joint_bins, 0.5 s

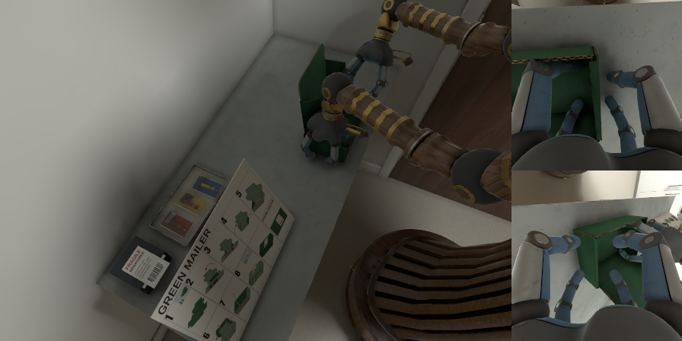R joints 9 24 4 55 35 -100 -74, 637 -184 92, -17 65 -74, 54 69 48, 89, tips 0 -54 179, 54 0 178, 0 54 179, -54 0 179. L joints -54 19 47 69 -18 -85 -19, 595 55 25, -3 7 -100, -87 50 6, 74, tips 0 39 179, 61 7 180, 0 -55 179, -38 0 178. Torso joints 654. Base. Camera 274 614 972, 40 -31 -86, -70 -71 -7

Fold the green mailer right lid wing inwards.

128 128 128 129 128 128 128 115 128 128 128 128 128 128 128 128 128 128 128 128 128 128 128 128 128 128 128 88 128 128 128 125 125 127 128 127 128 128 128 128 128 128 128 128
